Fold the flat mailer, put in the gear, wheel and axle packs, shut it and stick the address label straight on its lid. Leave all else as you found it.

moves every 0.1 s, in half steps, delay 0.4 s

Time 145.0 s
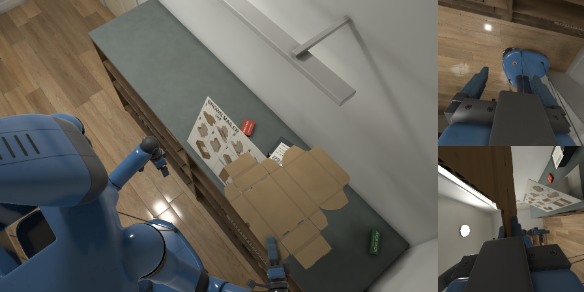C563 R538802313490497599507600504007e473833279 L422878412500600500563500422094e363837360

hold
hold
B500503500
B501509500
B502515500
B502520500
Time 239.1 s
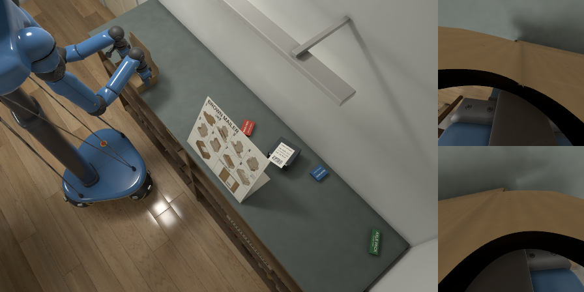C563 R392884537501600500564499423009e349836471 L359882577487598514564519425023e290836546

L499500502495500496500
L501498498484500488482
L501498498478500483500
L501498498478500480500
L501498498482500484500
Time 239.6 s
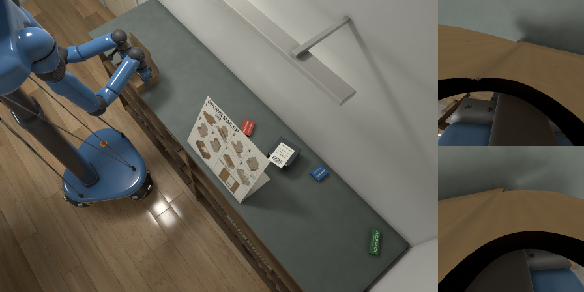C563 R392884537501600500564499424009e349836471 L358882577486598517563522426016e291836546

hold
L501500498498500499500
hold
hold
hold
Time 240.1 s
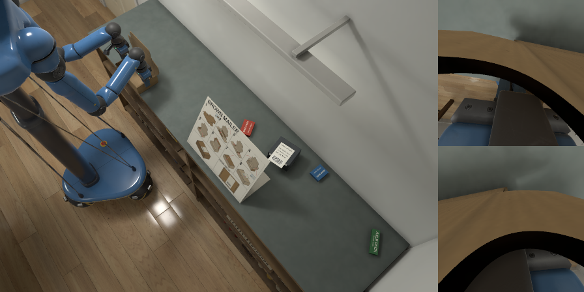C563 R392884537501600500564499424009e349836471 L359881577500600500565500424010e286837547

hold
L500502500510500510500
L500502500521500519500
L499504502525500523500
L499504502524500521500
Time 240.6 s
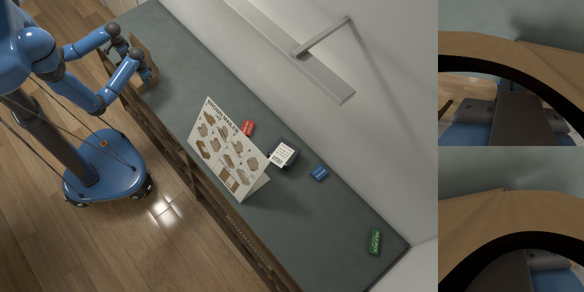C563 R393884537501600500564499424009e349836471 L359881577501600500565499424009e286837547

L500502500509500507500
L501502498492500494500
L501502498484500488500
L501500498484500488500
L501500498487500490500
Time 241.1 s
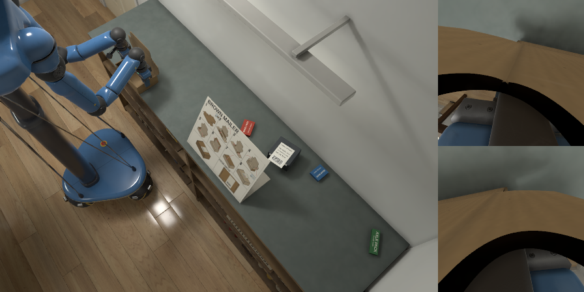C563 R393884537501600500564499424009e349836471 L358881577488598514564519425011e290836546

L503500500492500491500
L503500500495500493500
hold
hold
R499506502502500501505 L501510498500500500505
